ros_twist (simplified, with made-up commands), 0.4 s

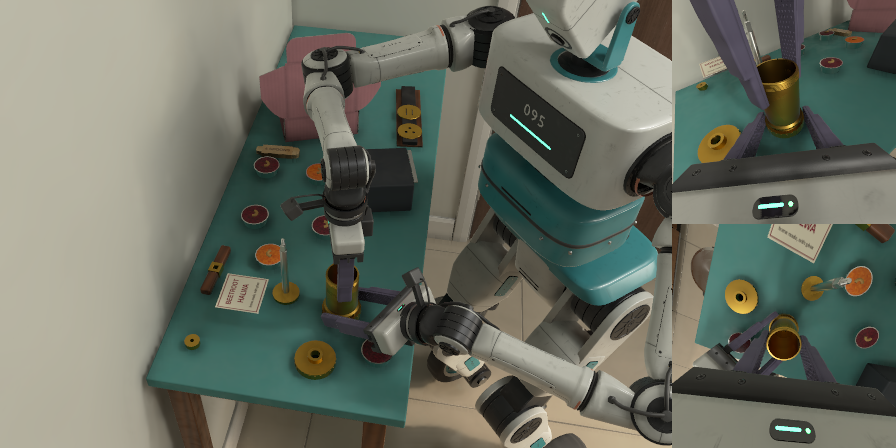R 468 -41 91, 0 0 -100, -38 -92 0, 56. L 467 -37 19, 32 -81 -50, -93 -37 0, 69. Base. Camera 859 625 1025, -34 -61 -72, -88 48 1

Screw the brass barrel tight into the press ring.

right_twist: {linear: {x: 0.000, y: -0.001, z: -0.001}, angular: {x: 0.00, y: 0.00, z: -2.00}}
right_gripper: {position: 0.046}
left_twist: {linear: {x: 0.000, y: 0.000, z: 0.000}, angular: {x: 0.00, y: 0.00, z: 0.00}}
left_gripper: {position: 0.059}
cmd_vel: {linear: {x: 0.000, y: 0.000}, angular: {z: 0.000}}
